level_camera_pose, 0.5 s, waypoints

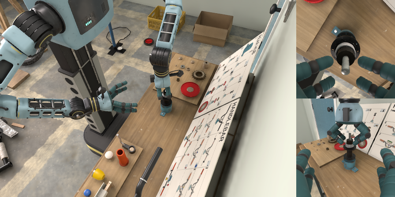R -131 731 570, 91 17 37, 37 1 -93, 112, tips 19 -66 131, 19 66 131, -19 66 131, -19 -66 131. L 13 773 614, 0 100 0, 14 0 -99, 32, tips 19 24 109, 19 -24 109, -19 -24 109, -19 24 109. Base. Camera 905, -5 80 60, 100 7 0
R467683392591517537537501407112t500500500i500500500m500500500r500500500 L503693403500600500514500401032t500500500i500500500m500500500r500500500 B500500500

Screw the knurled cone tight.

L507693400500600500598500483033i500499500
